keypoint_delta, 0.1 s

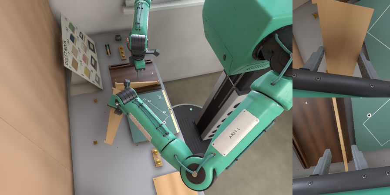R -10 850 689, 0 100 0, 25 0 -97, 45. L -106 867 469, -27 92 28, 92 33 -23, 72. Base. Camera 1019, 3 85 53, 100 -4 0

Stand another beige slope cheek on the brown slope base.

R500500500 L516494498477495513506487525 B500500500
